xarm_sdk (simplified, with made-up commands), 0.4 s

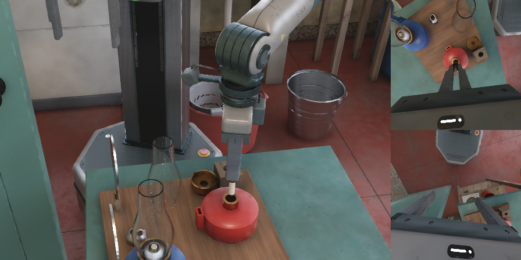R 461 35 1036, 0 0 -100, 0 100 0, 128. L 709 425 942, 0 0 -100, -99 -13 0, 15. Camera 1416 516 1604, -76 -18 -63, -24 97 2
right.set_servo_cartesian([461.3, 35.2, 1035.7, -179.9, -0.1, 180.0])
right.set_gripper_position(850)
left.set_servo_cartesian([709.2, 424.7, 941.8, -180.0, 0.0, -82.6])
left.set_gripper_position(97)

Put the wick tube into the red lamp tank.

right.set_servo_cartesian([461.2, 35.2, 1035.7, -179.9, -0.1, 180.0])
left.set_servo_cartesian([710.6, 425.3, 892.6, -180.0, 0.0, -82.6])
left.set_gripper_position(51)
